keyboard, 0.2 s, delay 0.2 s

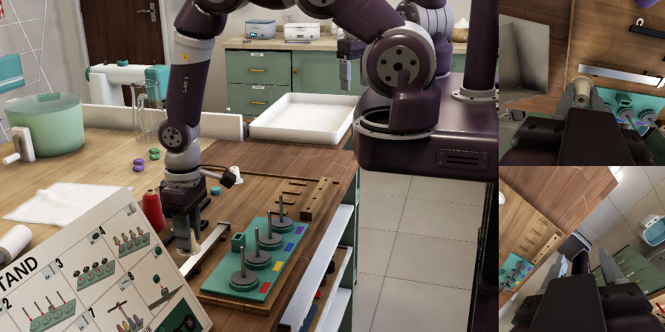R 273 371 1478, 1 100 -1, 83 0 55, 62. L -144 534 950, -1 100 1, 36 0 93, 30. Base. Camera 650, -2 38 93, 100 4 0

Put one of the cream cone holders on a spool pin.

L> d27 r11 s7 x30
